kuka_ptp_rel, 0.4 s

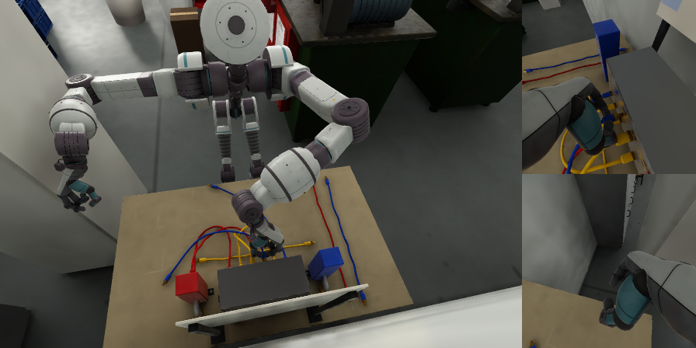R joints 147 106 -104 122 -112 85 -59, 549 -625 205, 50 35 -79, -1 -91 -41, 16, tips 24 33 133, 25 84 135, 9 54 93. L joints 137 18 -113 91 -96 85 -7, 818 -16 135, 35 -32 -88, 0 -94 34, 3, tips 26 -41 133, 27 -71 135, 9 -56 78. Torso joints 390. Base. Camera 1072 -98 1069, -54 13 -83, 19 98 3

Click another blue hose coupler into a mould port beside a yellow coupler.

R: PTP_REL {A1 -0.03, A2 -0.12, A3 -0.06, A4 -0.09, A5 -0.01, A6 -0.04, A7 0.04}
R: GRIP(16.2)
L: PTP_REL {A1 -0.32, A2 -0.09, A3 -0.10, A4 -0.48, A5 -0.19, A6 -0.21, A7 -0.27}
L: GRIP(0.0)
L: SET_thumb({thumb_x 0.7, thumb_y -5.3, thumb_z -2.7})
L: SET_index({index_x 2.0, index_y 4.9, index_z -2.9})
